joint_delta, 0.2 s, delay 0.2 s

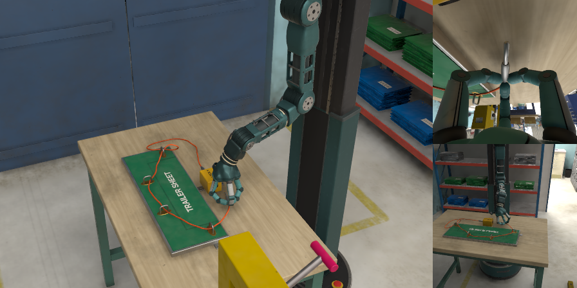R joints 4 -10 94 -17 -54 -109, 390 5 845, 20 34 -92, -51 84 20, 8, tips 0 -13 136, 11 7 136, -9 5 134. Torso joints 841. Base. Camera 1484 1113 2148, -57 -61 -56, -73 68 0

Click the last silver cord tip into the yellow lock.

R570510498613530274492t500508495i489494491m508495494 B500500500
